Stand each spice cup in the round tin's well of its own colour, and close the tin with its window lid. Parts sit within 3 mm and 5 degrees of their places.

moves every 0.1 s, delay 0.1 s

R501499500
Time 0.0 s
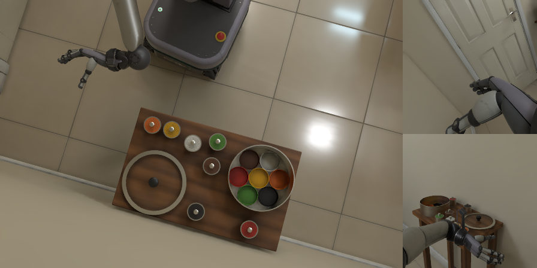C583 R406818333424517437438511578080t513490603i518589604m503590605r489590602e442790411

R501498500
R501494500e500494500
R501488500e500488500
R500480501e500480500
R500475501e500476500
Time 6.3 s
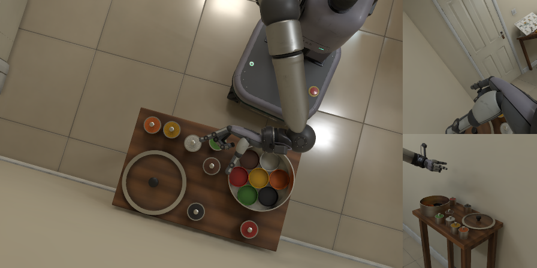C583 R510768270424517437438510578060t513489603i513588604m506536563r492534556e543740349

B502519501
B501510500
hold
hold
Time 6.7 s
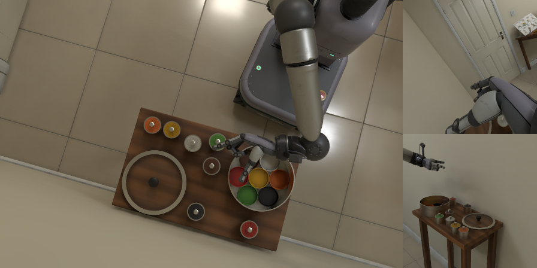C583 R516767266424517437438510578060t513489603i513588604m506536563r492534556e550740345

hold
hold
hold
R498503499502499498500t500507501i500492501
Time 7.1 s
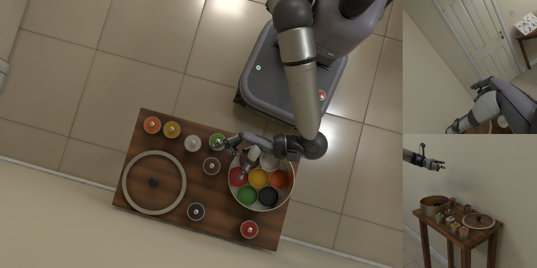C583 R515768267424517437438511578060t513489603i513588604m506536563r492534556e550740345

R493507498505497496500t500512501i500488501
R488512497508495494500t500513501i500488500
R484517496511492492500t500512500
R481521495513490490500t500512500i500493499
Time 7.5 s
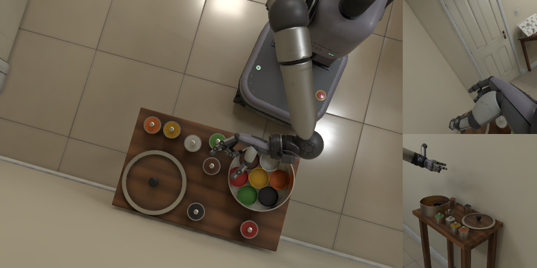C583 R512770266428524435435509576041t513502605i513574606m506536563r492534556e548741345

R479525495514488489500t500513500i500488500
R478527496515487488500t500512500i500487500
R478528497515486488500t500502500i500497500
R478528498514485488500t501512498i501489498m500500498r500500498
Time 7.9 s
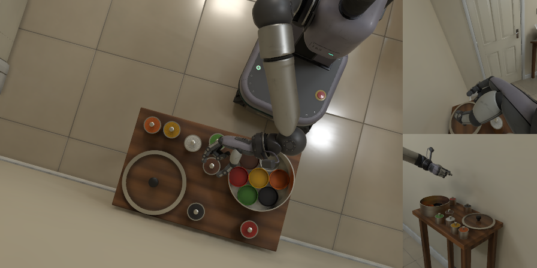C583 R506780264441544432427506568021t513515605i513562605m506536563r492534556e540741348

R478529499513485489500t500502500i500498500m500501500r500500499
R478529500513484489500t500503500r499500500
R479530501512483490500t500507499i501492499m499500500r500501500
R479530503511482490500t500499500i500501500m499500500r500500501
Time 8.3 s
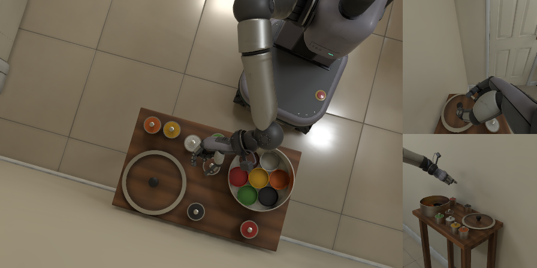C583 R499790264460561432417507555016t513519604i513559605m506537562r491534555e529744352

R479530505510481491500
R477530508509480492500i499505501
R476530510508479493500
R475531514507478494500
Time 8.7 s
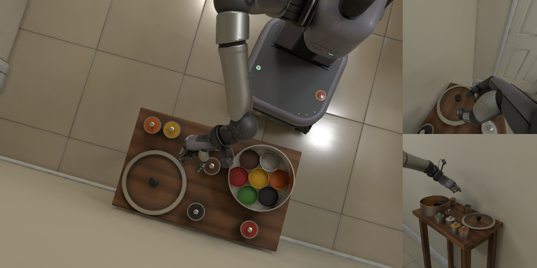C583 R492801266482572433408511536016t513519604i513560605m505537562r492534556e518748358

R473531517506478495500
R470531523504477497500
R467531528503477499500
R464531535501478503500
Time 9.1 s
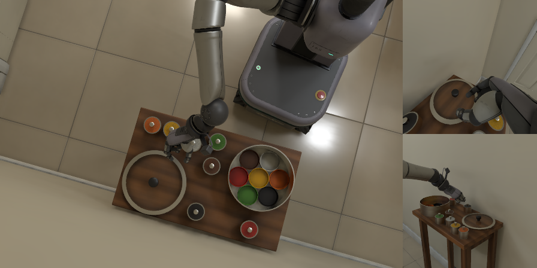C583 R483812272503577436402515512017t513519604i513560606m505537562r492534556e507756368

R463530540500479506500
R466527541500482508500
R470523539500486509500
R478517532500490508500e489540541
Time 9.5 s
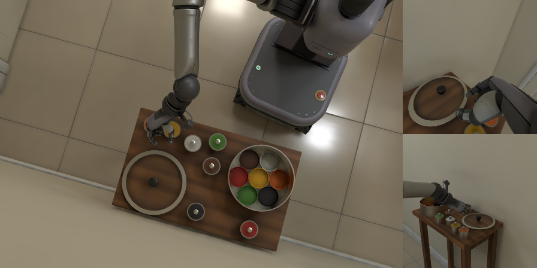C583 R471821285513578439401508489017t513519604i513560606m505537562r492534556e498768386

R484513525500493507500e487559537
R489508518500495505500e489561529
R493505512e492554517
R497502506500499502500e497531510
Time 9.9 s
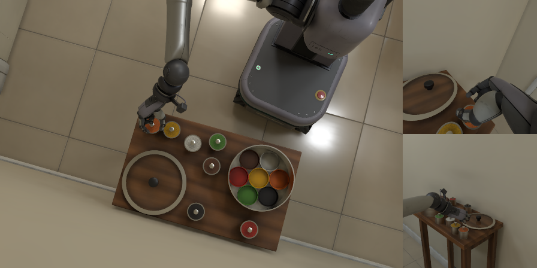C583 R465826294513579440402501481017t513519604i513560606m505537562r492534556e494785399

hold
hold
R500499500
hold
hold
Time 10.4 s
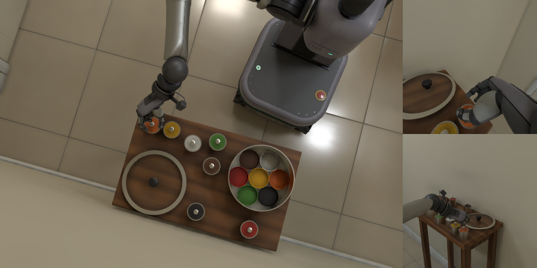C583 R464826295512579440402500480017t513519604i513560606m505537562r492534556e493792401

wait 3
R502498500
hold
hold
R501499499
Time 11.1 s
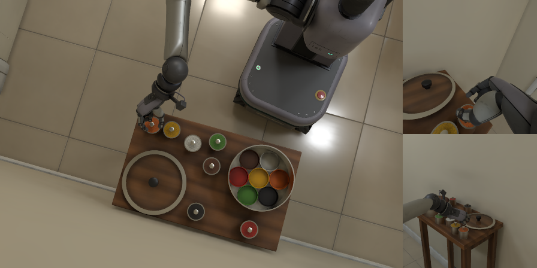C583 R464826295512579440402500480017t513519604i513560606m505537562r492534556e493792401

hold
hold
R498501505
R495504510
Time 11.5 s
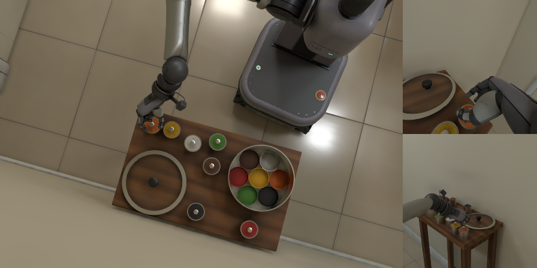C583 R464826295512579440402500480017t513519604i513560606m505537562r492534556e493792401

R494509511
R495513509e502531506
R498515505e502517504
R500516502t500503500i500497500e502510504
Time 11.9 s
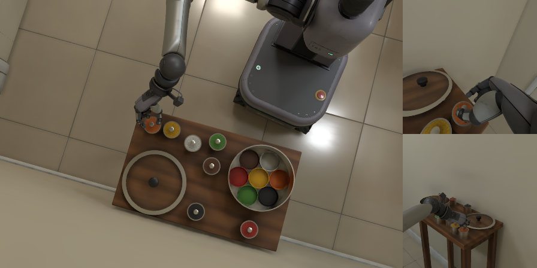C583 R462829298512579440402500480017t513519604i513560606m505537562r492534556e493803403

R501514501t500504500i500495499r500500499e501504503
R501511500t500503500i500496500r500501500
R501507500t500504500i500495500r500501500
R501504499t500504500r500500501
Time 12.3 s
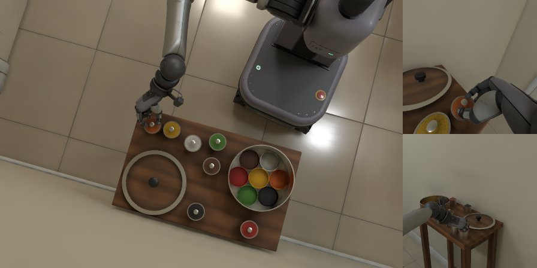C583 R462834298512579440402500480012t513522604i513556605m505537562r492534555e494805404

Ri500495500
Rt499503500i500494500r500499500
Rt499503500
Rt499504500i500496500
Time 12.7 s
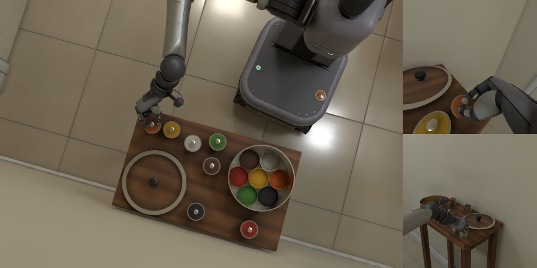C583 R462835298512579440402500480005t513526604i513551606m505537562r492534556e494805404

Rt500502500i500496499
Rt501506498i501492497m501500499r500500499
R501495500t501510496i502488495m501500497r500500497
R501486500i502490496
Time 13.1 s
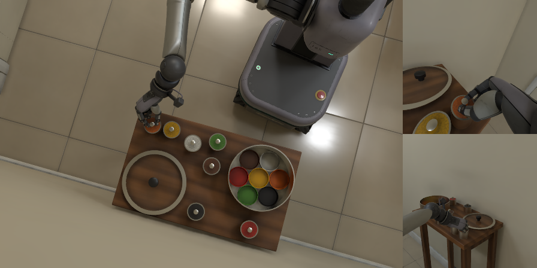C583 R462835298512579440402500480004t513526605i513549605m505537562r492533555e494805404

R502473500t501511497i502490497m500500497e499491499
R503460499500499500500t501510497m500500497r500500498
R514455495500497500500r500500498
R530456487500494500500m500500497r500500498
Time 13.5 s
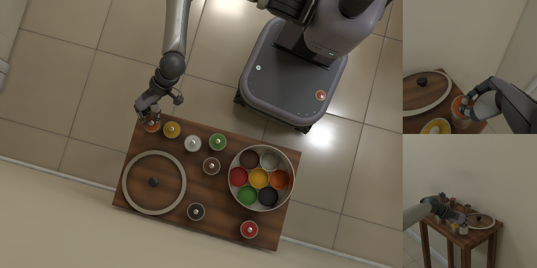C583 R463826298512579440402500480003t513527604i514548606m506537558r492534552e494803404

R546463481500492501500r500500498e497473487
R556472476500491500500m500500498r500500498e497473482
R561480474500491500500t502509498m500500498r500501498e498473480
R563483473500491500500e500466477
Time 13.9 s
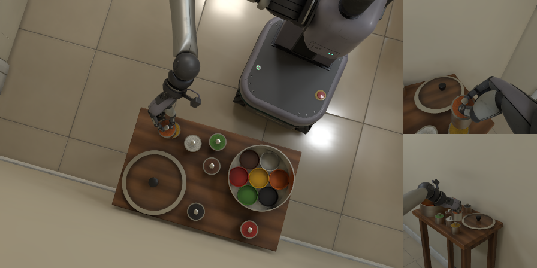C583 R477814292517579441404500472003t513527604i514548606m506537555r492534550e493794400

R564486474500491500500
R564488474500491500500i501491496m500501498r500501499
R564490474500491500500
R564493473500491500500
